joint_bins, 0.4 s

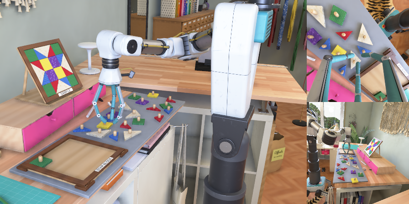R joints 59 44 -72 125 68 -100 -31, 479 -146 76, 1 0 -100, -30 95 0, 27, tips 0 -20 199, 17 10 199, -17 10 199. Torso joints 500. Base. Camera -98 801 572, 37 -86 -36, -91 -41 4

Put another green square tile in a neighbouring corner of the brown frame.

116 178 139 146 134 146 98 39 128 128 128 128 128 128 128 128 128 128 128 128 128
